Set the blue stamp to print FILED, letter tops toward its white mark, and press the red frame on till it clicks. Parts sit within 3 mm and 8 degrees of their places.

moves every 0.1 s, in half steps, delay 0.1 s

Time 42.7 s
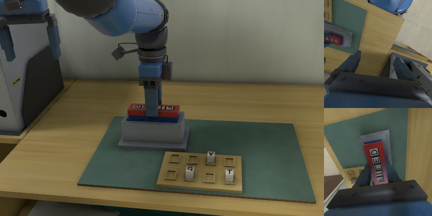C528 R489606446497600493515507599042e473516378 L424566441500600500400500500094e382514374

R494502501501500498500
R497502501499500497500
R499502497499500497500
R499500494501500498500
R499502494508500498500
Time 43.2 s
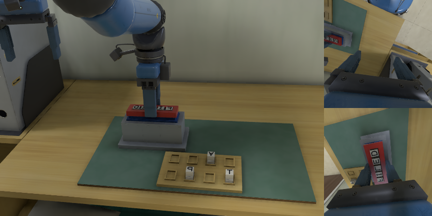C528 R489606446499600493515507599042e472516378 L424566441500600500400500500094e382514374

R501504496514500497500
R503502499
R502502501503500499500
R501502503
hold
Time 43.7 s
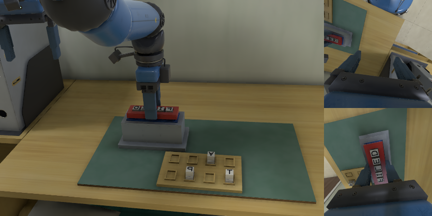C528 R489607445500600500515500599042e471520373 L424566441500600500400500500094e382514374

hold
hold
R500508500
R500516500
R501522498
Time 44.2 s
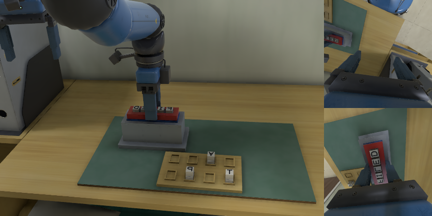C528 R489607446500600500515500599042e471519374 L424566441500600500400500500094e382514374

R501528498
R501532498
R501534498
hold
hold
R501522498
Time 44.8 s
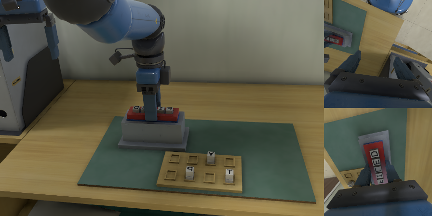C528 R489608446500600500515500599042e472518376 L424565440500600500400500500094e382514374

R500510500
R500502500
R500494500
R500492500
hold
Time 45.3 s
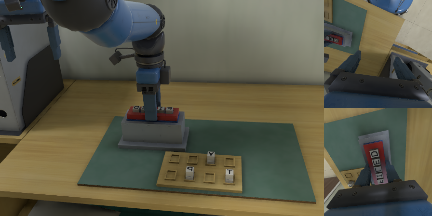C528 R489608446500600499515501599042e471520373 L424566441500600500400500500094e382515374

hold
hold
hold
R500504500
R500508500
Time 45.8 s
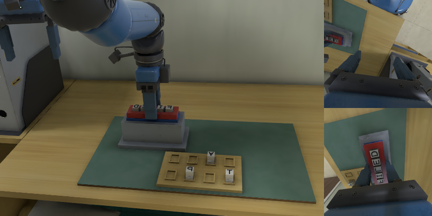C528 R489607446501600500515500599042e471520373 L424566441500600500400500500094e382514374

hold
hold
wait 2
R500502500500500500518
hold
hold
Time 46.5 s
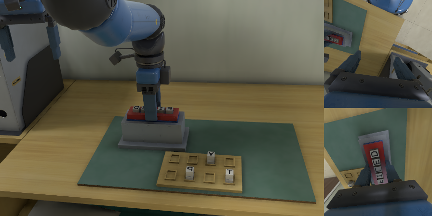C528 R489608446500600500515500599042e472519374 L424566441500600500400500500094e382514374

hold
hold
hold
R500490500
R501478498
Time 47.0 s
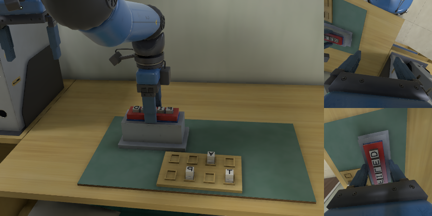C528 R489608446500600500515500599060e472519374 L424566441500600500400500500094e382514374

R502454497
R503420495
R515404484
R534414463
R550430447
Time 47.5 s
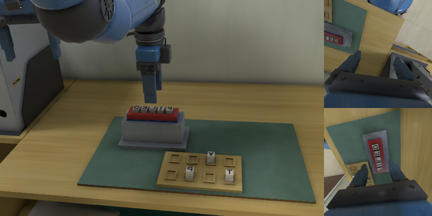C528 R491592444500600500515500599060e471523367 L424566441500600500400500500094e382514374

R562446435
R562462435
R555478443
R543490457
R529498471
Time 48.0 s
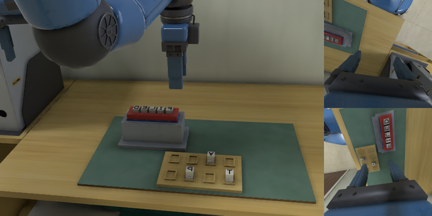C528 R506578429500600501515500599060e473527356 L424566441500600500400500500094e382514374

R514500483
R506500494
hold
R500500500
hold
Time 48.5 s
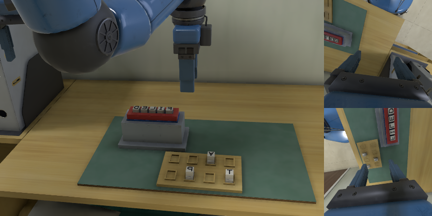C528 R510578425500600500515500599060e474527354 L424566441500600500400500500094e382514374

hold
hold
hold
hold
hold
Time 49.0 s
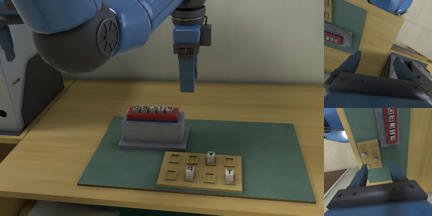C528 R510578425500600500515500599060e474527354 L424566441500600500400500500094e382514374

hold
hold
hold
hold
hold
